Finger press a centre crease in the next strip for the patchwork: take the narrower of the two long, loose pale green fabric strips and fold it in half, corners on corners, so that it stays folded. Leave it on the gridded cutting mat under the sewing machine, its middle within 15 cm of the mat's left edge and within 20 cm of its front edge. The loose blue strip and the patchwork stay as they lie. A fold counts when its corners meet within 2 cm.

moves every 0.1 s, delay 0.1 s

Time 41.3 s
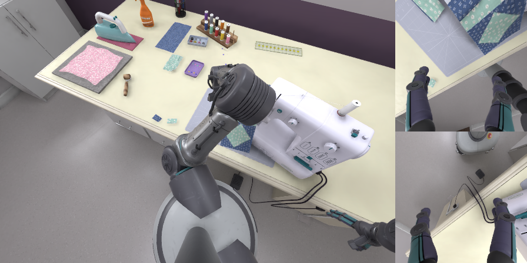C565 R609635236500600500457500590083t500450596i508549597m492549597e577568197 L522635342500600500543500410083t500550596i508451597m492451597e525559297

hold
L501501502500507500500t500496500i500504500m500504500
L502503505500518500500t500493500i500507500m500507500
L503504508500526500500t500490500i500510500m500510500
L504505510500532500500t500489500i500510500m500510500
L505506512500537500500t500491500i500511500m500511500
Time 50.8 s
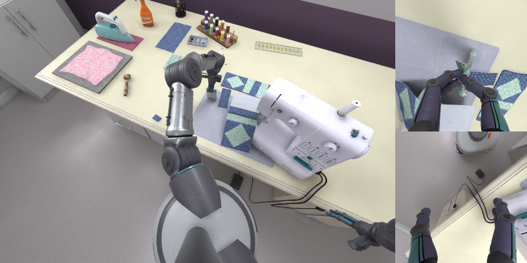C565 R609635236500600500457500590083t500450596i508549597m492549597e577568197 L520654380500600500526500597000t500504594i508496595m492496595e493587338

hold
L500500500
L499501499t500495498i500504499m500504499
L497504491t500492496i500507497m500506497
L495509481m500507497
L494512474t500492496i500507497
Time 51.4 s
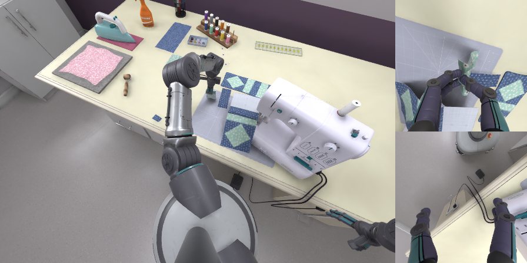C565 R609635236500600500457500590083t500450596i508549597m492549597e577568197 L519655378500600500526500597000t500503594i508496596m492496595e492586338

L492515471
L491519467
L491522464t500492496m500507497
L491523465
L491524467
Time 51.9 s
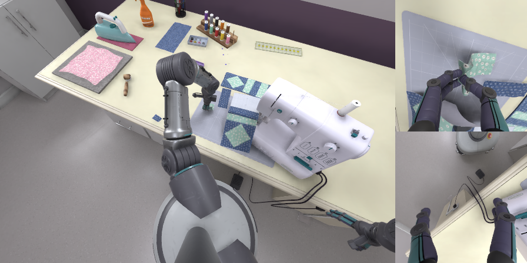C565 R609635236500600500457500590083t500450596i508549597m492549597e577568197 L515666360500600501526499597000t500503594i508496596m492497596e489580335

L493524473i500508497
L495521480
L498518491
L500515501
L501509505499500500500t500499499i500500499m500499500
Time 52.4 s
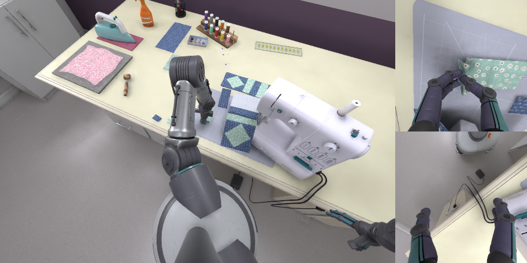C565 R609635236500600500457500590083t500450596i508549597m492549597e577568197 L512677350500600500526500597000t500503594i508496596m492497596e497582336

L501504504498500500500t500515502i500485501m500485502
L501502503498500500500t500526502i500476501m500476501
L501503503498500500500t500525501i500477500m500477500
L500503503i500485500
L500502503
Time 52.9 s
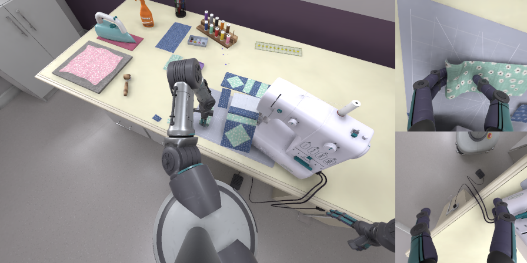C565 R609635236500600500457500590083t500450596i508549597m492549597e577568197 L513680352500600497526503597037t500523596i508475597m492475597e494587338

L501502504t500507500i500497500m500497500
L501501504t500507500
L501501504t500508500
L501501503
L500501503t500505501
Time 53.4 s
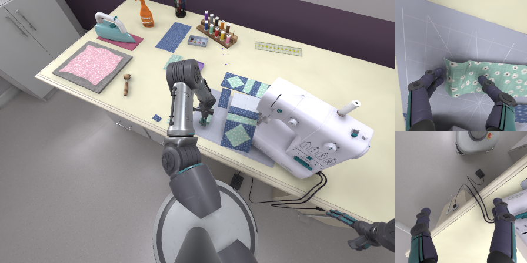C565 R609635236500600500457500590083t500450596i508549597m492549597e577568197 L513680354500600497526502597048t500530595i508471597m492471597e494588338

L500501503t500504501
L501501503
L501501504
L500501504
L500501503500500500500t500502501
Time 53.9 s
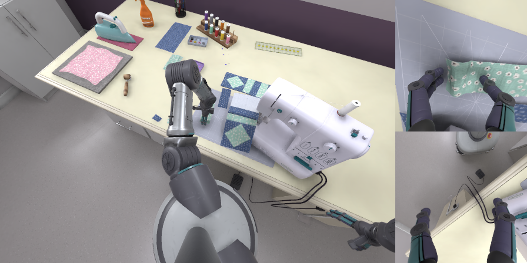C565 R609635236500600500457500590083t500450596i508549597m492549597e577568197 L514680355500600498526502597050t500532596i508471597m492471597e493589339

L500501502501500500500
L500499502t500502500
L500491503t500502500
L501484503t500500499i500501500m500502500
L502484505t500495500i500505500m500505500
